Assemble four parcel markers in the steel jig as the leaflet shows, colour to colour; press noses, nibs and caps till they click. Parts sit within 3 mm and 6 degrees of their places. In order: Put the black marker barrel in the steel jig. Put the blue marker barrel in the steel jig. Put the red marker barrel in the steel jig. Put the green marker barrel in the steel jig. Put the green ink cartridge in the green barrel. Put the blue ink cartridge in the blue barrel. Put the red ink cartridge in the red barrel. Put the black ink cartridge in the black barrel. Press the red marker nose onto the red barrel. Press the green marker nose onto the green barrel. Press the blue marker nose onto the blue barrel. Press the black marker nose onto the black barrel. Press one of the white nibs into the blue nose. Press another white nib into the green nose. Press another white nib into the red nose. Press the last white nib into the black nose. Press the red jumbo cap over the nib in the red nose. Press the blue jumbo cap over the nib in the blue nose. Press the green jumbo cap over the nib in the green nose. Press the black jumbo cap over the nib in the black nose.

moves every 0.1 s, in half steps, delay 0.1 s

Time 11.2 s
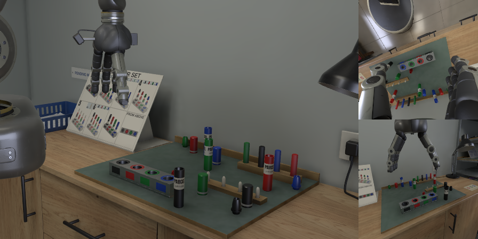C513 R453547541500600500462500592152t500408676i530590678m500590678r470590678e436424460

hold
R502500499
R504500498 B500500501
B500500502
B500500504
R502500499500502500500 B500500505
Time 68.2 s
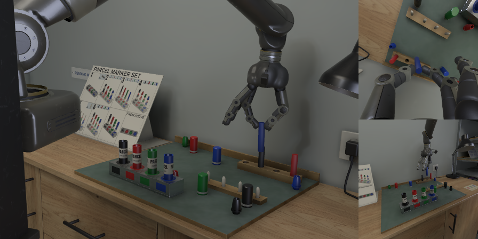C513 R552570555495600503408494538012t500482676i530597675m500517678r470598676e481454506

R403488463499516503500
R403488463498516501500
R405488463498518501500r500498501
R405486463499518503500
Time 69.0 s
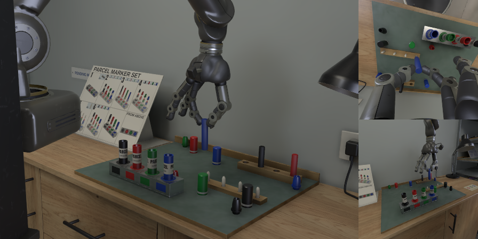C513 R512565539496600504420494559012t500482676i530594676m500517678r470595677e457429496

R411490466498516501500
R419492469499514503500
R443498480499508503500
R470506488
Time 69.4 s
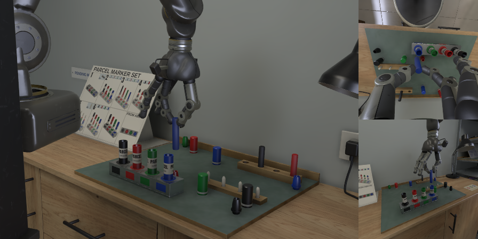C513 R493563532496600505427494568012t500482676i530594676m500517678r470595677e444421489

R487506496
R495504498
hold
hold
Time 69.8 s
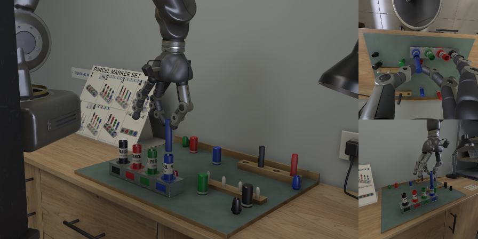C513 R490564531496600504427494568012t500482676i530594676m500517678r470595677e442420487

hold
hold
hold
R502506499501500502500
R505514497502500504500
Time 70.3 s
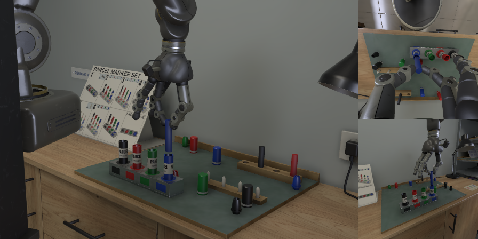C513 R490564531495600504427494568012t500482676i530594676m500517678r470595677e442421488

R504520498502500504500
R500522500
R500534500
R500546500
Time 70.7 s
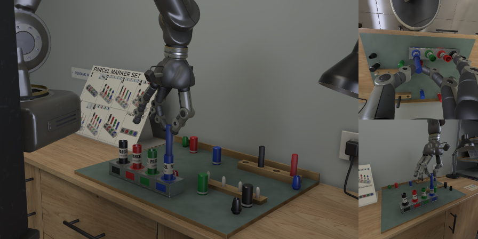C513 R490568531493600505427492568012t500482676i530594676m500517678r470595677e446422489

R500554500
R500552500
R500540500
R500526500
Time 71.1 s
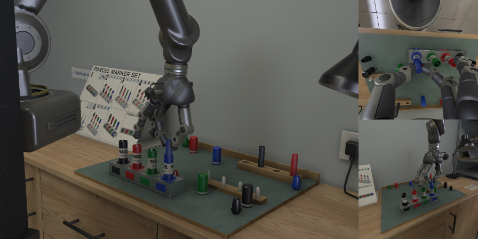C513 R490579531493600505427492568012t500482676i530594676m500517678r470595677e453427495

R500512500
hold
hold
Rt500514494m500478490
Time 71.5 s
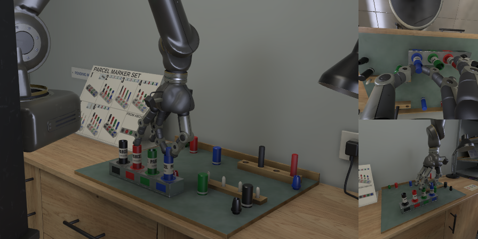C513 R491583531493600505427492568012t500482676i530594676m500517678r470595677e456428496

R500502500t500505498m500492497
R500500500t500499500m500501500
R500494500t500498500m500502500
R502482499t500497500m500503500
R510470502t500496500m500503500
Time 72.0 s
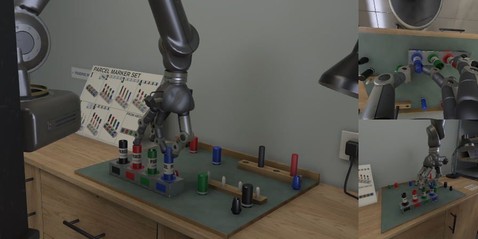C513 R491582531493600505427492568016t500481676i530594676m500519678r470595677e455428496

R538468510t500489500i500514493m500510500r500515492
R566476516i500517491m500508500r500517491e513510509
R589490520i500521488r500517490
R599502524i500517488r500514490
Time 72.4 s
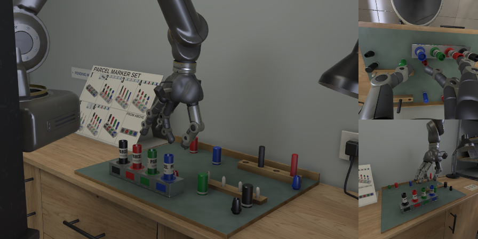C513 R499576533493600505427492568031t500473676i530605671m500527678r470606671e455428495

R601508523499500498500t500499500i500513490r500510492
R601510523i500508493r500511491
R602512525
R602512525
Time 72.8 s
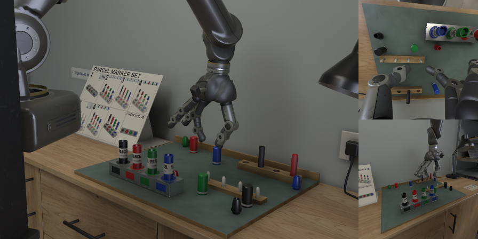C513 R521577538493600505427492568036t500469676i530622659m500529678r470620661e467437500

R601512523501502497500i500501499
R601512523i500501499r500501499
R601510523
R600510526501500497500
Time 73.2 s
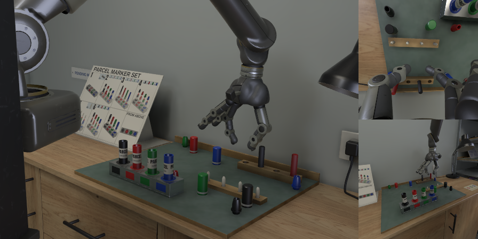C513 R547580544494600504428492569036t500469676i530624657m500529678r470624657e482454505

R602512525
R599512524
R589514522500500496500
R580514520
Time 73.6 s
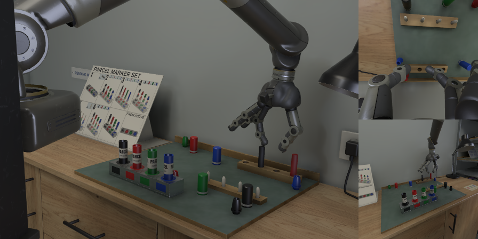C513 R566582549494600504428492569036t500469676i530625657m500529678r470625657e491468507

R557512516
R536512509
R518506504e515528495
R507502501
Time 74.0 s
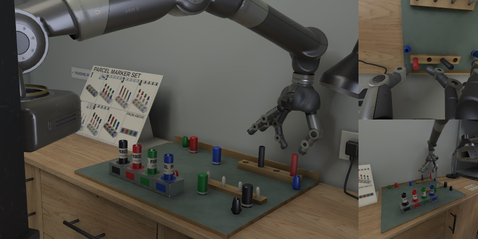C513 R579586552495600504428494569036t500469676i530625657m500529678r470625657e498486509

R503500501
hold
hold
hold
hold
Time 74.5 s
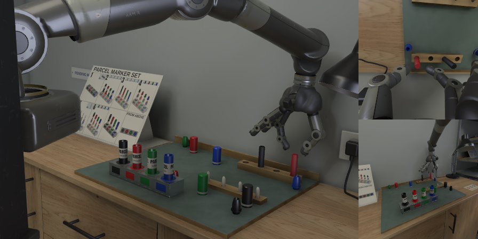C513 R580586552496600504428494569036t500469676i530625657m500529678r470625657e499487508

R501514502t500505500m500495500
R501528502
R499532503t500505500m500495500
R500524500t500505500m500495500
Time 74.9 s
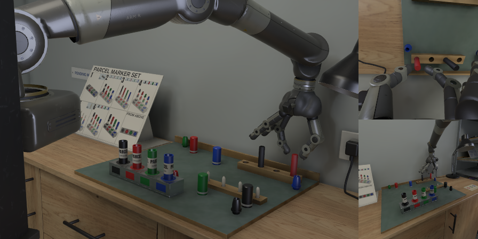C513 R580590552496600504428494569029t500473676i530625657m500525678r470625657e499489508

R500512500t500505500m500495500
Rt500505500m500495500
Rt500505500m500495500
Rt500505500m500495500
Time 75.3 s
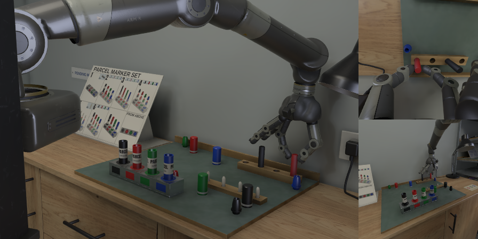C513 R581592552496600504428494569018t500478676i530625657m500520678r470625657e500491508

Rt500505500m500494500
Rt500503499i500499501m500494498r500499501
Rt500510496i500494505m500483493r500494505
Rt500516492i500493506m500473486r500493506
R500498500t500518492i500492506m500472486r500493506
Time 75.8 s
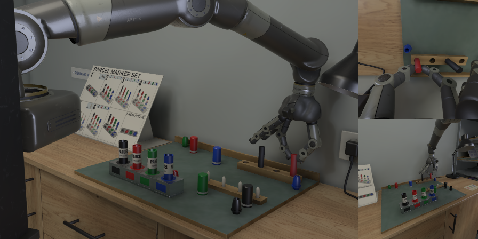C513 R581592552496600504428494569013t500480676i530623658m500517678r470624658e500491508

R500482500t500519492i500492506m500471486r500492506
R500464500i500492506r500492506
R497438499i500492505r500492506
R493420499i500492505r500492505
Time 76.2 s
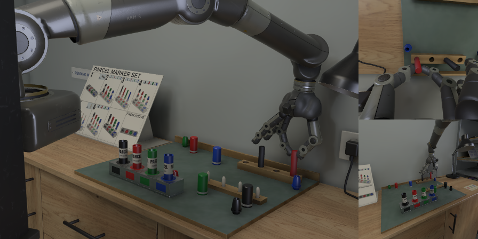C513 R581589552496600504428494569011t500481675i530614665m500516678r470614666e499489508

R471422501i500492505r500492505
R446440500i500492505
R424462500i500492505r500493504
R409480501i500491504
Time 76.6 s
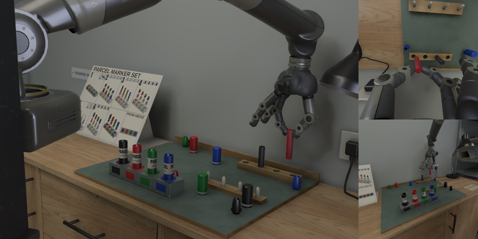C513 R574573552496600505428494569011t500481675i530604671m500516678r470605672e494472507

R402490500
R396490498i500495502r500497501
R394490499
R394490499r500498501
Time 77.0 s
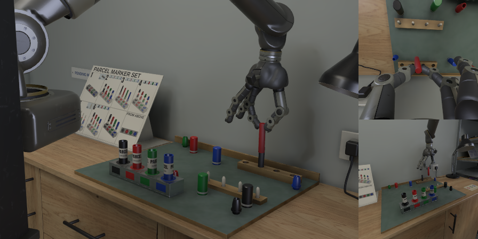C513 R553570552497600505428494569011t500481675i530595676m500516678r470600675e481452505

R394490499r500496501
R396490498
R396490498
R394490499499500503500
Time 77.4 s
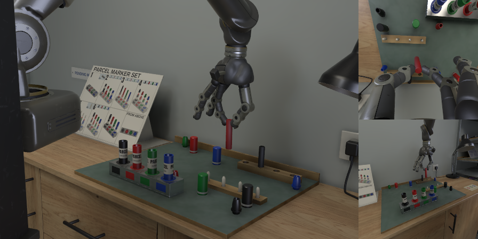C513 R530567552497600505428494569011t500481675i530594676m500516678r470595676e468439502

R395488501
R397488500e440464492
R396490498
R394490499
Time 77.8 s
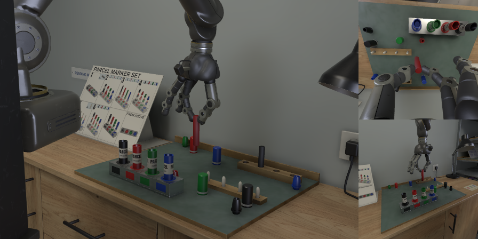C513 R506565552496600505428494569011t500481675i530594676m500516678r470594676e455429500

R395490501
R397490500
R403492499
R411494500
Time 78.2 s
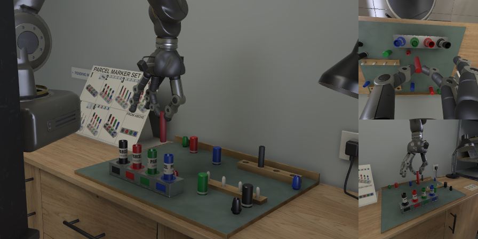C513 R483563552496600505428494569011t500481675i530594676m500516678r470594676e442423496

R435500499
R464506500
R485508501
R493504499
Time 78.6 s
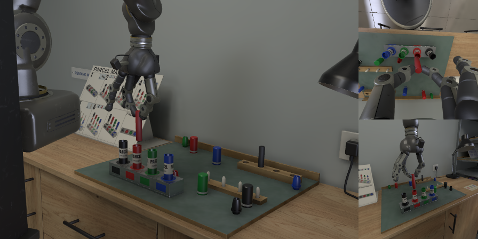C513 R468563552496600504428494569011t500481675i530594676m500516678r470594676e435420494

hold
R500500500
hold
hold
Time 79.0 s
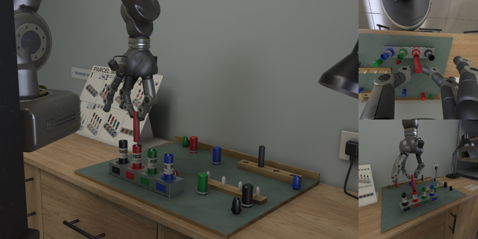C513 R467563552496600504428494569011t500481675i530594676m500516678r470594676e435420494

hold
R502506499501500502500
R504514500
R504518500499500503500
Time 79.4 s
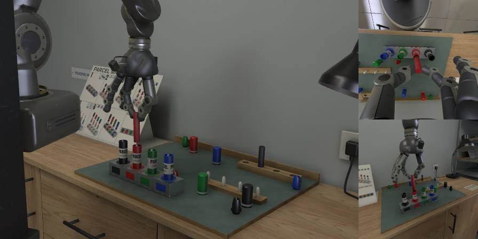C513 R467565552495600505428493569011t500481675i530594676m500516678r470594676e437421495

R500522500
R497534499
R499546498
R500554500
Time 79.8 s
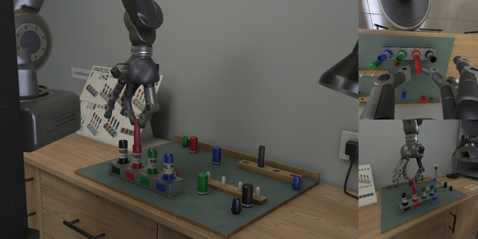C513 R467570552494600504428493569011t500481675i530594676m500516678r470594676e440423498

R501552502
R500540500
R500526500
R499512498
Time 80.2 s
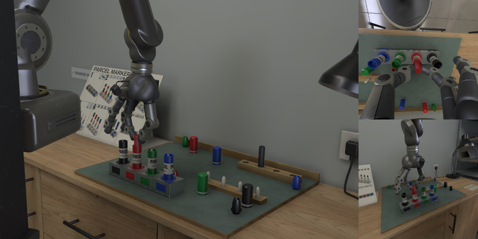C513 R468581552494600504428493569011t500481675i530594676m500516678r470594676e445428505

R500504500
R500500500
hold
Rt500514494m500478490
R500500500t500505498m500492497
R500502500t500499500m500501500
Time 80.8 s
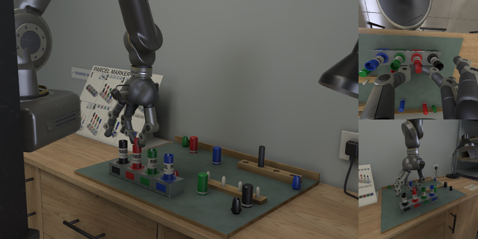C513 R467582552494600504428493569012t500481675i530594676m500516678r470594676e446428506

R500500500t500498500m500502500
R502494499t500497500m500503500
R503482501t500496500m500503500
R510470502t500489500i500514493m500510500r500514493
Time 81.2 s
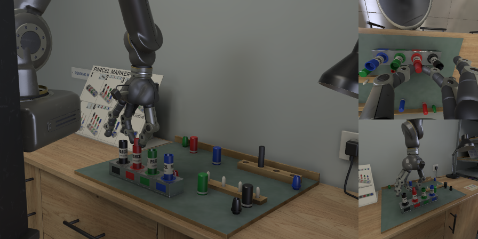C513 R468582552494600504428493569017t500479676i530594676m500519678r470594676e446428506

R539468507t500491500i500517491m500509500r500520489
R572474513i500517490
R592490519500500500500i500516489r500517488
R603504522i500514490
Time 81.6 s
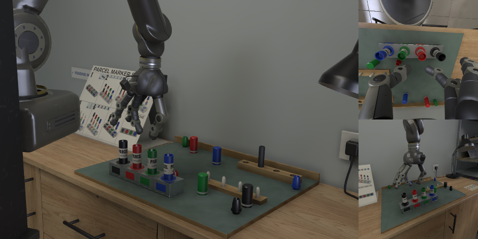C513 R476576554494600504428493569034t500470676i530609669m500528678r470611667e447427503

R605510521i500511492r500509493
R605510521i500506495r500505496
R603510522501500497500r500503497
R603512522e546542524
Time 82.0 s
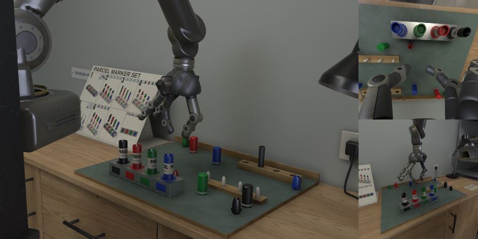C513 R499577559494600504428493569036t500469676i530624658m500529678r470623658e459435506

R604512519i500502498r500501499
R605510521
R605510521r500501500
R605512521
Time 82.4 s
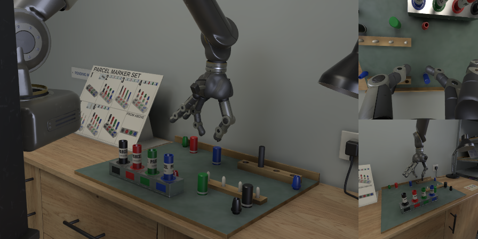C513 R523580563494600504427493568036t500469676i530623659m500529678r470624657e471446511

R603512522
R602512520
R597514519501500497500
R587514517
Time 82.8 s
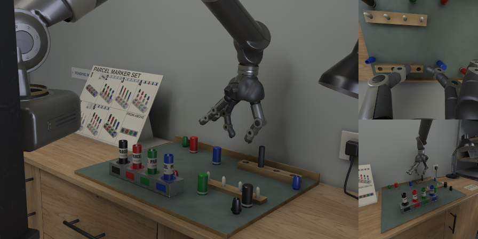C513 R548583568494600504428493569036t500469676i530623659m500529678r470625657e485466515

R558514513
R533512508
R513506504
R505502502
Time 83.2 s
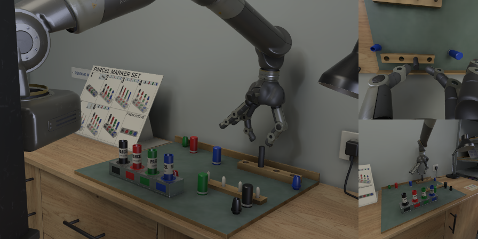C513 R560586571494600504427493568036t500469676i530623659m500529678r470625657e489476516

hold
hold
hold
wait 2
R500514500t500504500i500502498m500495500
